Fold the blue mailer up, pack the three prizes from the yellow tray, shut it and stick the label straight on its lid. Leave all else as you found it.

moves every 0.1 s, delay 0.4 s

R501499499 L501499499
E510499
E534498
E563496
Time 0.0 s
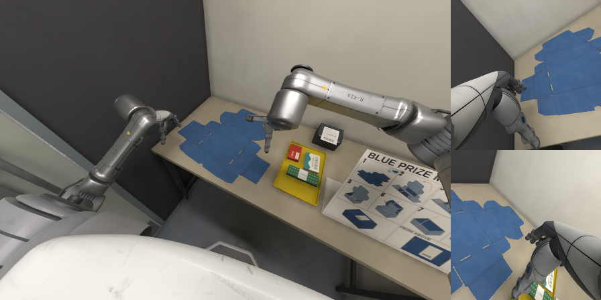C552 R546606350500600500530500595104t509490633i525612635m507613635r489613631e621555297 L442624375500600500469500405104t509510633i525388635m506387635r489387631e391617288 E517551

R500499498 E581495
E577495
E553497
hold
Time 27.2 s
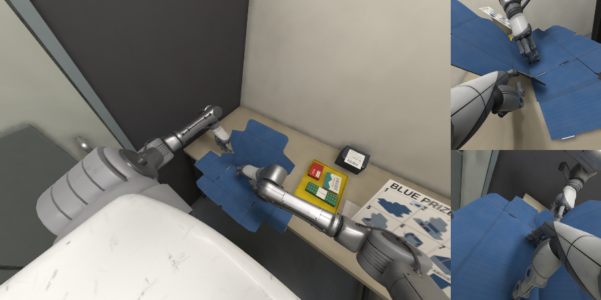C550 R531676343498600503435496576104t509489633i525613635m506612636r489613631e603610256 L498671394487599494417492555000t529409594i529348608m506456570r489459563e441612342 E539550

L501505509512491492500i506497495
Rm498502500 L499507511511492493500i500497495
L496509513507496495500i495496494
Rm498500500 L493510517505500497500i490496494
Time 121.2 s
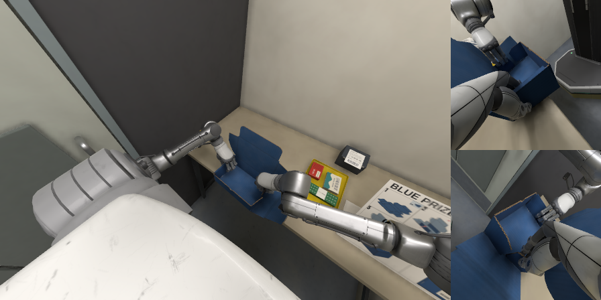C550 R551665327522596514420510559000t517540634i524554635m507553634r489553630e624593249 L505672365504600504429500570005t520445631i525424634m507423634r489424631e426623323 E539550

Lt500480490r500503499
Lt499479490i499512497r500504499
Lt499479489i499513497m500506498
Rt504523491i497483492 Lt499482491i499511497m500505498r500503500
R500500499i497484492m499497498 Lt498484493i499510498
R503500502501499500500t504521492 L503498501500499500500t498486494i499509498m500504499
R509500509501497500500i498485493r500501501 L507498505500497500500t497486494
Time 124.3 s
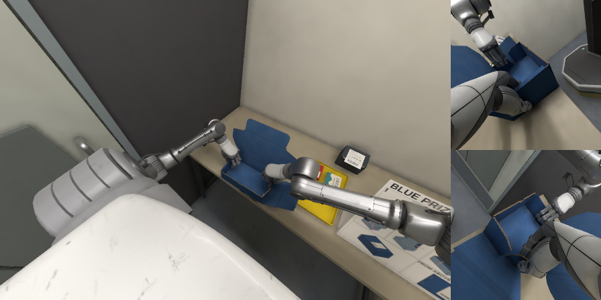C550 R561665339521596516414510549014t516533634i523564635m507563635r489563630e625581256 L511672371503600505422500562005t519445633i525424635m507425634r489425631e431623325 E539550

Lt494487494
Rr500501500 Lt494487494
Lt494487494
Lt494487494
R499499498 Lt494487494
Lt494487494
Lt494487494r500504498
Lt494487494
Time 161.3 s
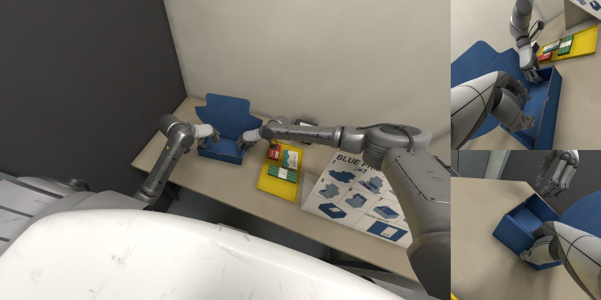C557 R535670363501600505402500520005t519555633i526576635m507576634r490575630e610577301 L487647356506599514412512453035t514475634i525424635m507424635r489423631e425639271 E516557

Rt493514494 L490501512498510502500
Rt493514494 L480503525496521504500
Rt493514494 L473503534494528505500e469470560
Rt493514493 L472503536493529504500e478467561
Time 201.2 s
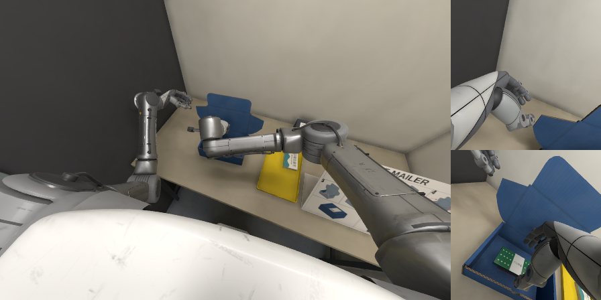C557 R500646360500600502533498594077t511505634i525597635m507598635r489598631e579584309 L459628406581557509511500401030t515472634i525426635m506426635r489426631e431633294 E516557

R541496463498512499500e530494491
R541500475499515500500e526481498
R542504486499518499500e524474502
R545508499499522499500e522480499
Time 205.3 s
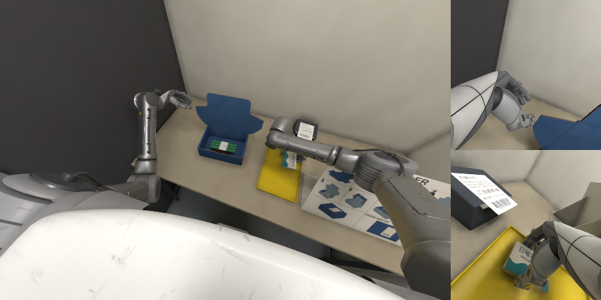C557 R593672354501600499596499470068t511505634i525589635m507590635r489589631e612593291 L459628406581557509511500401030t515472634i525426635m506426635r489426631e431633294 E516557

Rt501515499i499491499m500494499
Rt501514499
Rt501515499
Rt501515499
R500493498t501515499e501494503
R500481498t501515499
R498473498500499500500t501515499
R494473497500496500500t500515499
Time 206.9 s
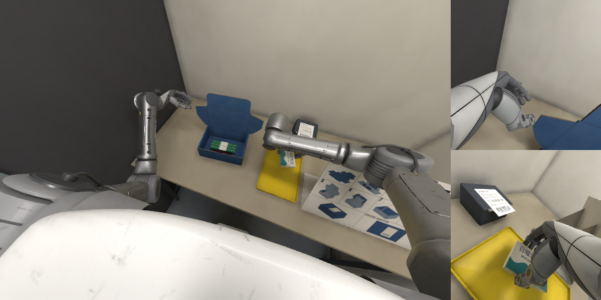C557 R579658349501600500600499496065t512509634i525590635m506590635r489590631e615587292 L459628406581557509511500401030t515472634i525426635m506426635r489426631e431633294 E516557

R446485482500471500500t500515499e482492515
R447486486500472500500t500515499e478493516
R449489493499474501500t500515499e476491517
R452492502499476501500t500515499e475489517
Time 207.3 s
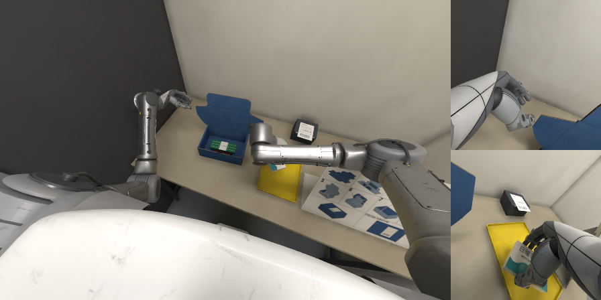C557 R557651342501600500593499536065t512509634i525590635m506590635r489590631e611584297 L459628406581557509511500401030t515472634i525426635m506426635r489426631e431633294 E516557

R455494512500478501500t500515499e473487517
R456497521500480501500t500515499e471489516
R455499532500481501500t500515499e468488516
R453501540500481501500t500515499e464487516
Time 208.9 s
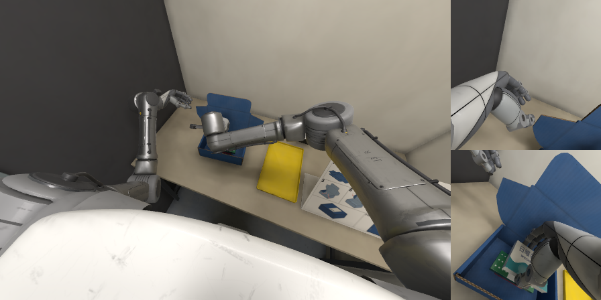C557 R498648369500600500527499596065t512509634i525590635m506591635r489590631e572572314 L459628406581557509511500401030t515472634i525426635m506426635r489426631e431633294 E516557

R501513499t501515499
R500521498t501515499
R500526498t501515499
R500526498t501515499
R501521499t501515499e493512496
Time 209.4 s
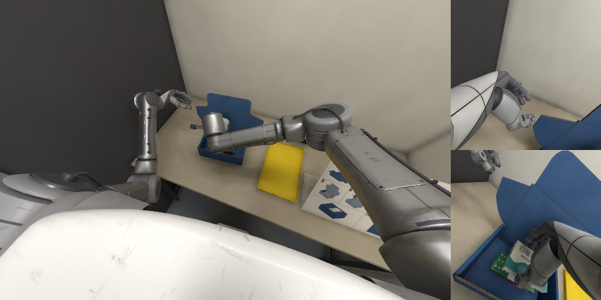C557 R498651369500600501527499596065t512509634i525590635m506591635r489590631e572574314 L459628406581557509511500401030t515472634i525426635m506426635r489426631e431633294 E516557

R501513499t501515499
Rt501515499
Rt501515499
Rt501515499
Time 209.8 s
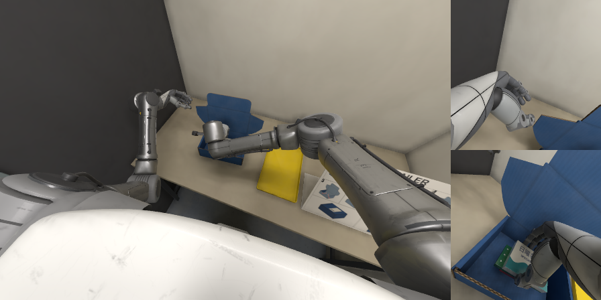C557 R498661369500600500527500596065t512509634i525590635m506591635r489590631e569580312 L459628406581557509511500401030t515472634i525426635m506426635r489426631e431633294 E516557

Rt501515499
Rt501515499
Rt501515499
R500499498t500508500i499496500m500497500r500499500
Rt500500501i500500501m500499500r500499500
Rt500499500i500501500m500501500r500501500
R501499499
Rt500500499i500501500m500502500r500502500
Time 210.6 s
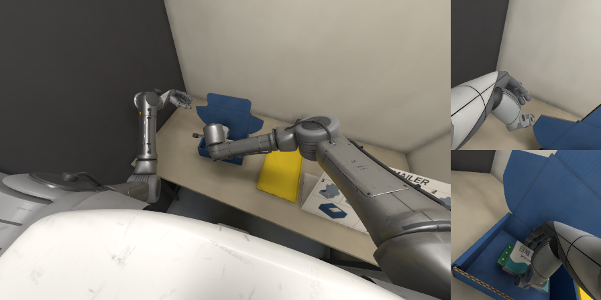C557 R498662369500600501527499596066t512508634i525590636m506591635r489590631e569581312 L459628406581557509511500401030t515472634i525426635m506426635r489426631e431633294 E516557

Rt500499500i500501500r500502500
Rt499496500i500505500m500505500r500505500
Rt499496500i500506500m500506500r500507500
Rt500498500
hold
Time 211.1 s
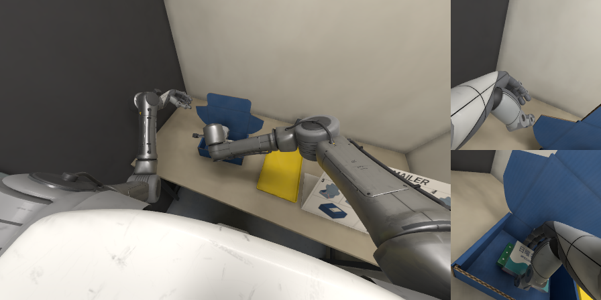C557 R498663369500600501527499596070t511506634i525592636m506593635r489592631e569581312 L459628406581557509511500401030t515472634i525426635m506426635r489426631e431633294 E516557

Rt500501500
hold
hold
R501484499
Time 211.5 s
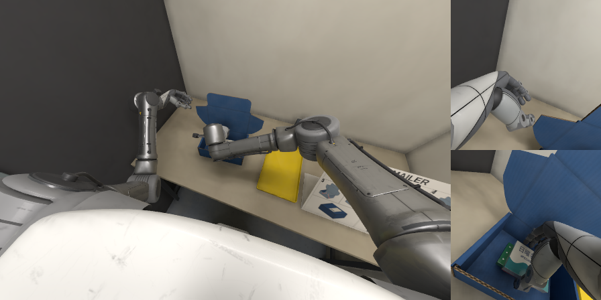C557 R498663369500600501527499596078t511503634i525598636m507598635r489598631e569581312 L459628406581557509511500401030t515472634i525426635m506426635r489426631e431633294 E516557

R501470499
R500463499e506478507
R500468498e505480506
R500479499e501487504
R501491499
hold
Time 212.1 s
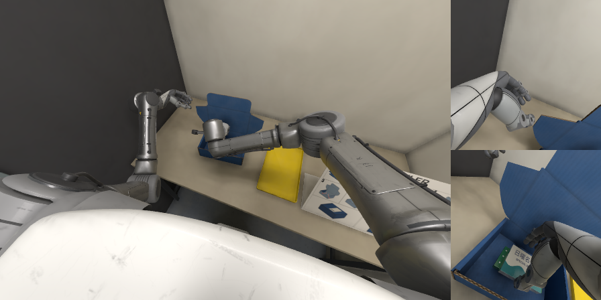C557 R498654369500600501527499596078t511504634i525598636m507598635r489598631e571576313 L459628406581557509511500401030t515472634i525426635m506426635r489426631e431633294 E516557

hold
R514496494502501503500t500502500m500498500r500498500
R528491490504503507500t501506500i500497499m500495500r500494500
R545487485505504511500t501509500i500494499m500492500r500491500e560502488
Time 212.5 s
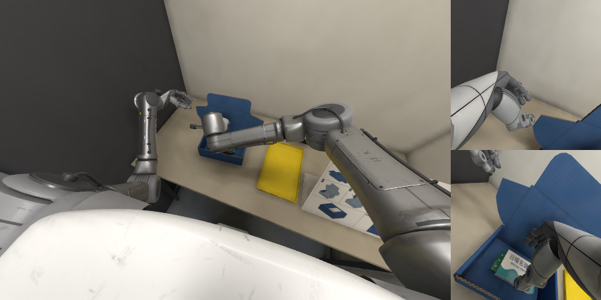C557 R498648369500600501527499596078t511504634i525598636m507598635r489598631e572572314 L459628406581557509511500401030t515472634i525426635m506426635r489426631e431633294 E516557

R554484482506505514500t502510500i500491500m500490500r500490500e571502480 L502498498
R562482479507506516500t502511500i500490500m500489500r500489500e577503471
R564482478508507516500t502511500i500489500m500489500r500489500e579504461
R562483478507507516500t502510500i500489500m500489500r500489500e574505454
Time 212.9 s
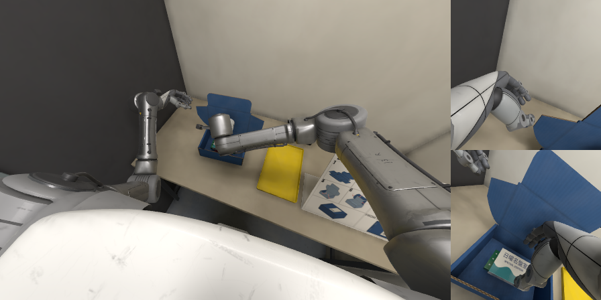C557 R507645366492600506530497595069t512509634i525594635m507594635r489593631e586573312 L459628406581557509511500401030t515472634i525426635m506426635r489426631e432633294 E516557

R559483480507506516500t501509500i500489500m500495500r500495500e565504450
R552486485507506515500t500502500i500495500m500495500r500495500e556503450
R545488491507506514500t500502500i500496500m500496500
R538489500508506516500t500499500i500499500m500499500
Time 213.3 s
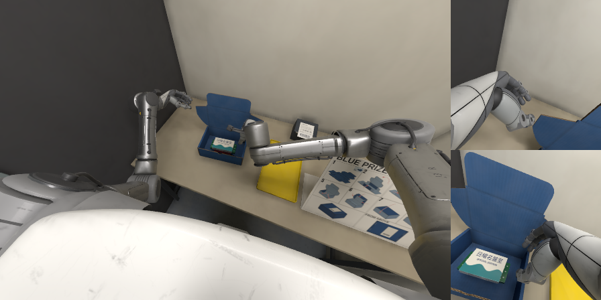C557 R531638358471594518540495592043t514522634i525581635m506580636r489579631e617574297 L459628406581557509511500401030t515472634i525426635m506426635r489426631e431633294 E516557

R535490508509508519500t500504499i499496499m500499499
R531492515510509522500t500500501i500499500m500499500e519521459
R528493519511509522500t500499500m500499500e510526464
R521495521509507518500t500504500i500498500m500498500e501530473
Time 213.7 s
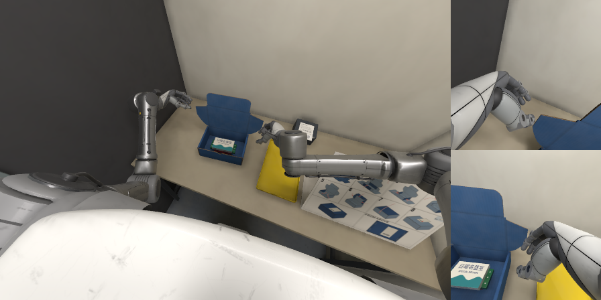C557 R549632356455584530549495587033t514525634i525575635m506575636r489575631e636576278 L458628406581557509511500401030t515472634i525426635m506426635r489426631e430633294 E516557

R514496521507505513500t500502500i500501500m500499500e494530483
R504497523504503507500t500504500i500499500e489521499
R499498523502502503500t500499500i500501500e488511510
R497498515e492503511
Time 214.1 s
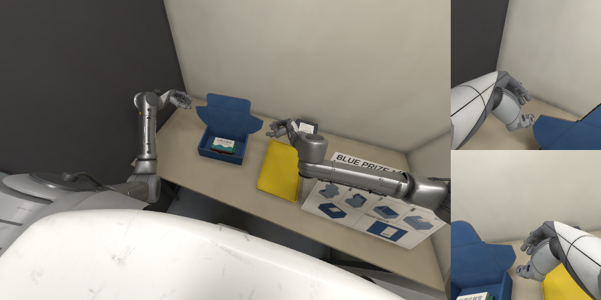C557 R559628364438564546559499581031t515526634i525573635m506574635r489574631e641586263 L458628406581557509511500401030t515472634i525426635m506426635r489426631e430633294 E516557

R499499505i500501500
hold
R500499498
hold
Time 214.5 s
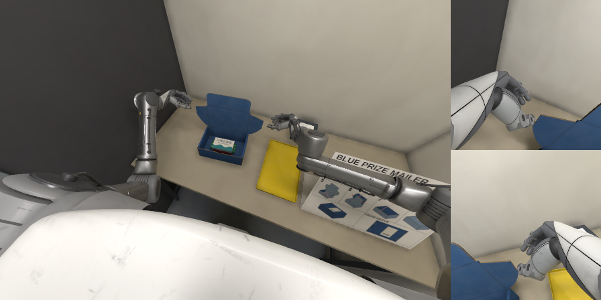C557 R560627372435558550561500579029t515528634i525573635m506573635r489574631e638591264 L459628406581557509511500401030t515472634i525426635m506426635r489426631e431633294 E516557

hold
hold
hold
R490501502 L510501495
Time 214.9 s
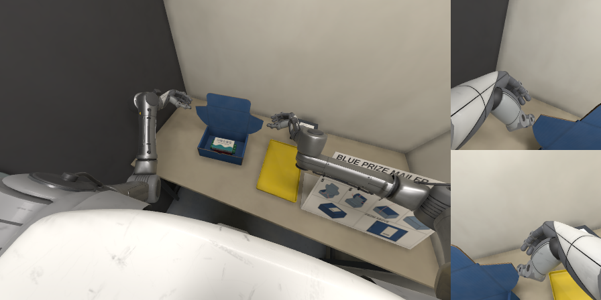C557 R560627373435558550561500579030t515528634i525574635m506573635r489574631e637591265 L459628406581557509511500401030t515472634i525426635m506426635r489426631e431633294 E516557

R479503505 L520503491
R473504507 L526504488
R473504506e481509518 L526503487
R478503505 L521503488500501500500
R483501503 L515502491e502503494
R491500501 L508501495e497501497
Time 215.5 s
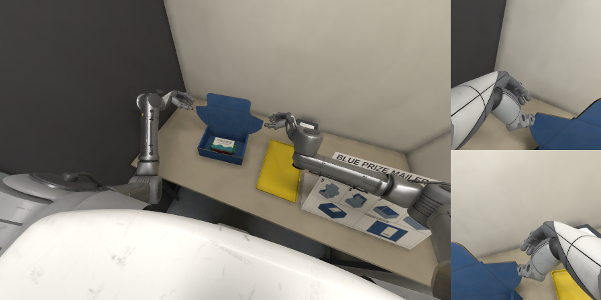C557 R554628374435558550561500579030t515527634i525574635m506573635r489574631e633594269 L463629404581557509511500401030t515472634i525426635m506426635r489426631e434635292 E516557

L503499498
hold
hold
hold
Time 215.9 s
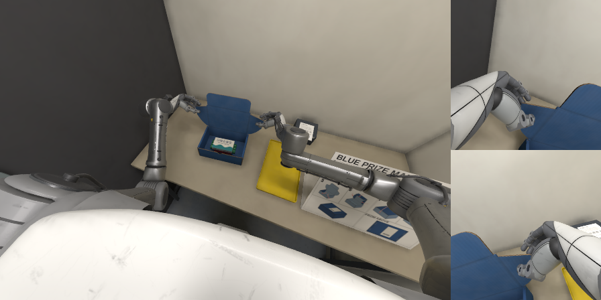C557 R546630377435558550561500579030t515527634i525574635m506573635r489574631e628596273 L471630400581558509511500401030t515472634i525426635m506426635r489426631e436637288 E516557

Rt500503500i500497500m500497500r500497500 Lt500498500i500503500m500503500r500503500
Rt501504500i500496500m500495500r500495500 Lt501496500i500505500m500505500r500504500
Ri500496500m500495500 Lm500505500r500504500
Rt501504500i500496500m500495500r500495500 Lt501497500i500505500m500505500r500504500
Ri500496500m500495500r500495500 Lt500497500i500505500m500505500r500504500
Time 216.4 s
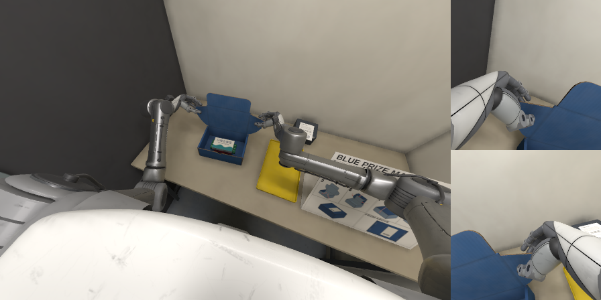C557 R546630377435558550561500579029t515528634i525573635m506573635r489574631e628596273 L472630400581558508510500401029t515472634i525427635m506427635r489426631e436636288 E516557

Rt500503500i500496500m500495500r500495500 Li500505500m500505500r500504500
Rt500503500i500495500m500495500r500495500 Lt500497500i500505500m500505500r500504500
Rt500503500i500495500m500495500r500495500 Lt500497500i500505500m500505500r500504500
Rt501503500i500495500m500495500r500495500 Lt501497500i500505500m500505500r499505500
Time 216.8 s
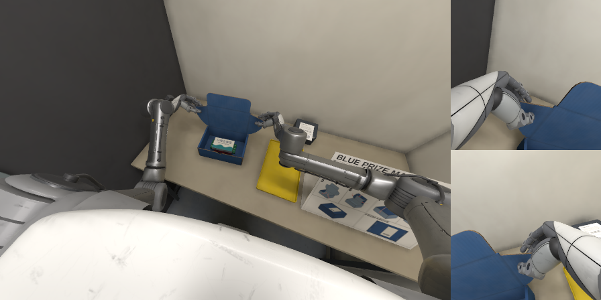C557 R546630377435558550561500579018t516533634i525568635m506566635r489567631e628596273 L472630400581558508510500401018t516468634i525433635m506433635r489431631e436636288 E516557

Rt501503500i500495500m500495500r500495500 Lt501496500i500506500m500505500r499500500
Rt501504500i500495500m500495500r499500500 Lt500501500i500506500m500505500r500499500
Rt500499500i500495500r500501500 Lt500496499i499502499m500501499r500501499
Rt500503499i499498499m500499499r500498499 Lt501487496i498505497m500502498
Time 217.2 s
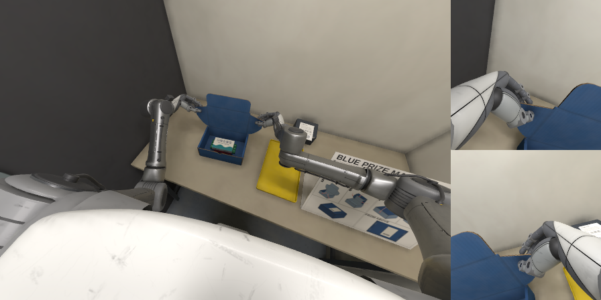C557 R546630377435558550561500579009t516536634i525562635m506560635r489562632e628596273 L472630400581558508510500401010t516465634i525439636m506440635r489435631e436636288 E516557

Rt501512496i499495497m500497497 Lt502478492i498508495m500504497r500503499
Rt502521492i498491495m500495496r500496499 Lt502478492i498509496m500506497r500503499
Rt502522492i498491496m499493497r500496499 Lt502480492i499509496m499508496r500504499
Rt502520493m499493497r500496498 Lt501481493
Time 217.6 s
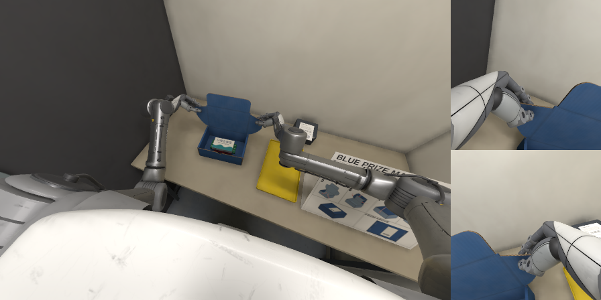C557 R546630377435558550561500579004t516537634i525556635m506557636r489561632e628596273 L472630400581558508510500401004t516463634i524445634m507442635r488435631e436636288 E516557

Rt501519493r500496498 Lt501481493i498510496
Rt501520492i498490496m500492496 Lt501481493m500508497
Rt501520492r500497499 Lt501480493i498510496
Rt501520492i499490496 Lt501480492i499511495
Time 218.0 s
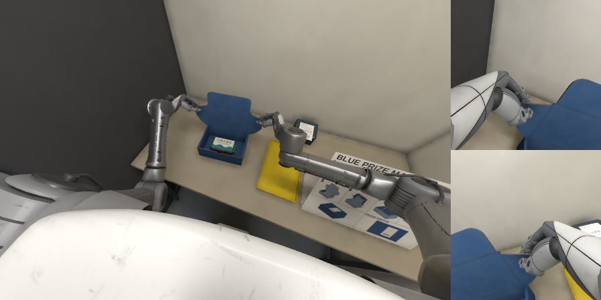C557 R546630377435558550561500579000t517541633i524555634m506556635r489560631e628596273 L472630400581558508510500401000t517460633i525446634m506443635r488437631e436636288 E516557

Rt501520492 Lt501479492m499508496
R499499497500501501500t501520492 L499499497500498500500t501479492
R497499492499507503500t501520492e491517494 L498499491498492498500t501479492e501504488
R493499485499514505500t501520492e480533488 L496499483496486496500t501479492e502508476
R490499481499518506500t501520492e470543486 L497499478495483495500t501479492e506510470
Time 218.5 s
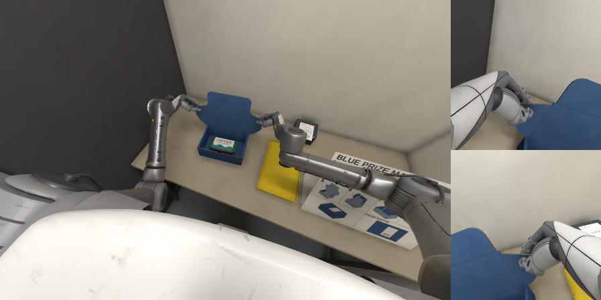C557 R546630377435558550561500579000t517541633i524554634m507556635r489559631e628596273 L472630400581558508510500401000t517460633i525446634m507443635r488437631e436636288 E516557

R487500482499519506500t501520492e463544488 L500499477496482495500t501479492e512510470
R485500486498519507500t501520492i498492496r500496498e459539493 L504499478496482495500t501479492e517509472
R483500489498519507500t501520492e453536495 L509500479495482495500t501480492i497511495e522508474
R480499491498519507500t501520492r500497499e445536495 L513500481495482495500t500481492e527506477
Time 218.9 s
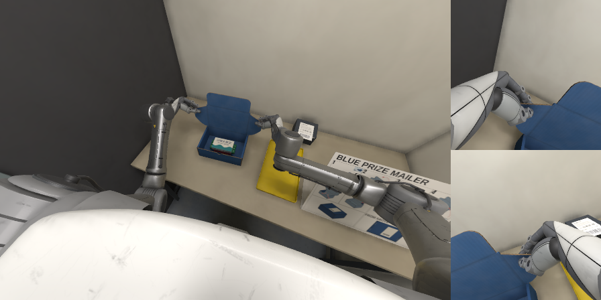C557 R544630373441555559573505569000t517540633i525553634m507556635r489560631e621607269 L470630395581555519526495404000t517460634i525447634m506443635r488438631e437640280 E516557

R479500492499519507500t501520492i498491496r500499500e439534494 L516500482495482495500t500481493r500501500e530504479
R478500495499518507500t501520492m499493497e437529496 L518500484495482495500t500480492i496512494m500506497e532502482
R478500498499518507500t500520492m499494498r500499500 L520500486495482495500t500480492m500505498e533501486
R479500502498519506500t501521492 L522500489495483495500t501479491r500501500e534499490
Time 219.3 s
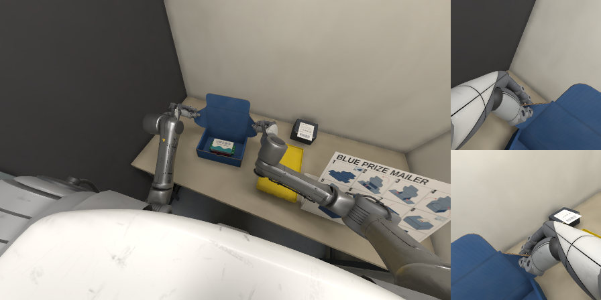C557 R539630368453552571587514547000t517541633i525554634m507556634r489557630e604622266 L472630388577552537550487414000t517459633i525446634m506444634r488439630e445643268 E516557

R479501502498517506500t501521492 L523501491495485495500t500480492e529498492
R482504496499510504500t501521492m500492497 L517505489497491496500t500480492i500514494m500509496e509500490
R486509488t502522491 L509509485t502478491i500514495m500510497r500501500e486503486
R489512484t502522491r500499500 L504513482t502478491e472504484
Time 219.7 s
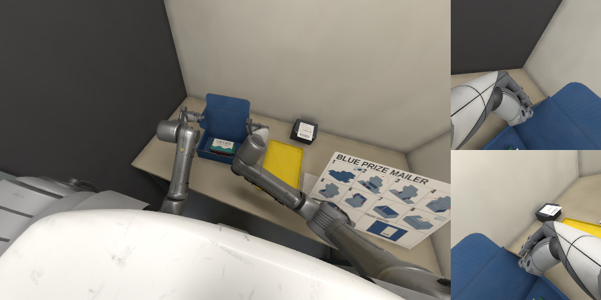C557 R533630368469550581595522522000t517540634i525555634m506557635r489556630e582630266 L477630383568550553570478432000t517460634i522444635m506442635r488440630e458643262 E516557

R491513484t502522491 L502514483t502478491m498511495e468502485
R492515485t502521492 L502517485t502478491r500501500e467501486
R493516486500498502500t502521491m499488494 L501517486t502479492i497516493m498512494e466500487
R494518487t502521492r500498499 L501519486t502479492e466499487
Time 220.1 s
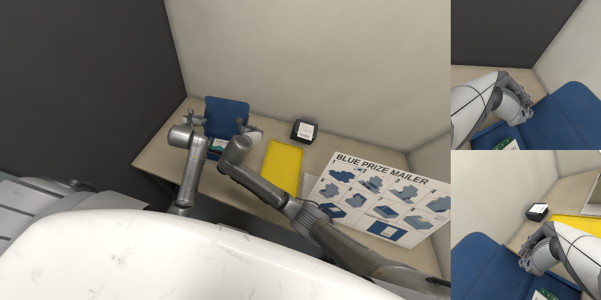C557 R530632364477550584596525512002t517541633i526557635m507560637r489556630e574632265 L478632378563549560576475440003t517460634i525442636m508439637r488441630e456644256 E516557

R495519488t502521491 L501520488t502479492r500501500e467498489
R496521489t502521492 L500522489t502479491m500510495e468497491
R497522490t502521492 L500523491t502478492e468496492
R498521491t502521492r501500500 L500522492t502478492r500501500e469495494
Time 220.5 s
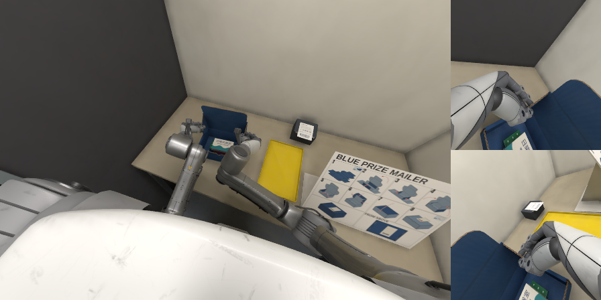C557 R528637358477549584596526512002t517541633i526558635m508560637r489556631e575635259 L476637373564549560576475440002t517460633i526442636m506441636r488442630e445644250 E516557

R499519492t502521492 L499520493t502479492i496515494e472494497
R499513495t502522492 L500514495t502478491m499509496e480496500
Rt502522491m498489495r499499500 Lt502478491r500501500
R499502500t503522491 Lt502478491
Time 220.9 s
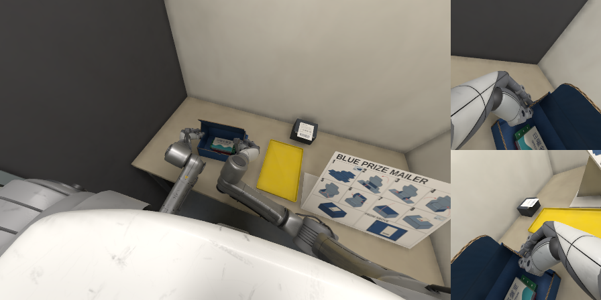C557 R527645354476549584596526512002t517540634i526557635m508559637r489555630e576637254 L475645369564549559575475439002t517460634i526443635m507441636r488443630e433643245 E516557

Rt503522491 Lt502478491
Rt503522491i497489495r500499500 Lt503478491r500501500
Rt503522491 Lt503478491i495515493
Rt503522492 Lt502483494i496511495m499506497
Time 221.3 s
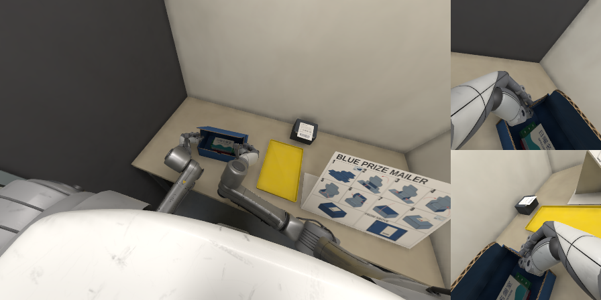C557 R527648352476549584596526512002t517540634i526556635m508559637r488555630e576638252 L474648367564549559575474439001t517460634i527443635m507442636r489444630e429642244 E516557

Rt503522492 Lt501494498i498504499m500502499
Rt503522492r500499500 Lt500501500i501500500m500499500r500499500
Rt503522491 Li501499500r500498500
Rt503522491 Lm500498500
Rt503522491r500499500 Lt500500499i500499500r500498500
Rt503522491 Lt500502500i500497500m500497500r500496500
Rt503522491 Lt500503500m500497500
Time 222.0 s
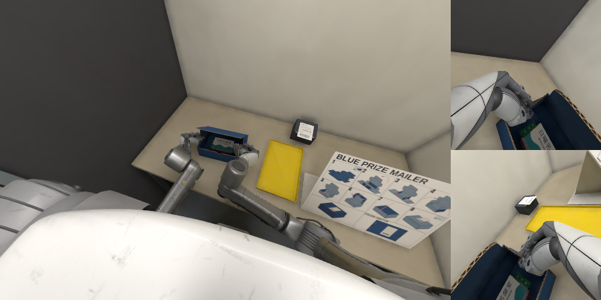C557 R527648352476549584596526512002t517540634i526556635m508559637r489554630e576638252 L474648367565549559575474439004t516462634i527442636m507441636r489444630e429642244 E516557

Rt503522491r500499500 Li499497499
Rt503522492 Lt500501500
Rt503522492 Lt500498500
Rt503522491r500499500 Li500501500
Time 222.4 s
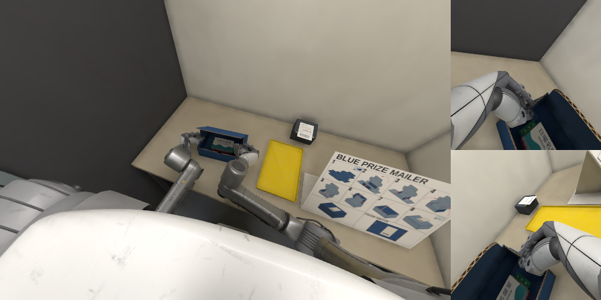C557 R527648352476549584596526512002t517540634i526556635m508559637r489553630e576638252 L474648367565549558574474438008t516463634i528439636m507439636r488441630e428642244 E516557

Rt503522491 Lt500497500
Rt503522491
Lt500499500i500502500
L500499498t500501500i500501500m500499500r500499500
L496495489t499505500i500494500m500493500r500492501
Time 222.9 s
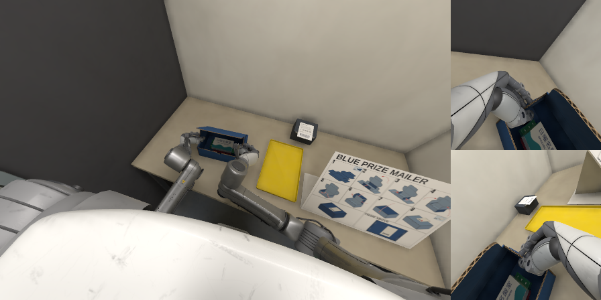C557 R527648352476549584596526512001t517540634i526556635m508559637r489551630e576638252 L474648367565549557574474438009t516462634i527437635m507437636r488439630e428642244 E516557

L491491480500501502500t499509500i499489499m500489499r500490501
L488489482500506505500t498511500i500485499m500488499r500490501
L486490491500510509500t498512500i498487500m500489500r500489500
L484490502501516513500t498512500i498489500m500490500r500489500e445483521
L483491508501519516500t498511500i498491501m500490500r500488500e435475532
